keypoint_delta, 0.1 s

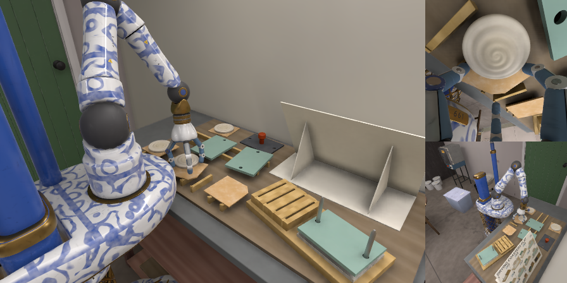R -107 520 807, 6 97 -22, 95 -12 -28, 101, tips 0 -59 147, 50 29 147, -50 29 147. Base. Camera 1360, -2 47 88, 100 4 0

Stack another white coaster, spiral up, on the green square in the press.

R500500500480503507520498495t500490500i510506500m491506500 B500500500
